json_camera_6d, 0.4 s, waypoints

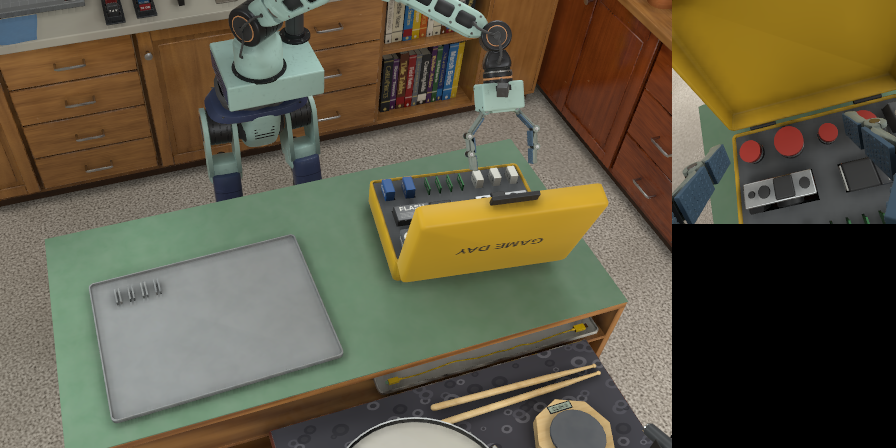R 376 -134 1692, 10 98 17, -98 13 -15, 126. Base. Camera 2294, 2 -67 -74
{"arm": {"position": [0.376, -0.134, 1.692], "rotation": [0.167, 0.149, -0.975, -0.981, 0.128, -0.149], "gripper": 0.126}, "base": [0.000, 0.000, 0.000]}

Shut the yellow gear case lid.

{"arm": {"position": [0.354, -0.113, 1.541], "rotation": [0.129, -0.097, -0.987, -0.981, 0.133, -0.141], "gripper": 0.126}, "base": [0.000, 0.000, 0.000]}
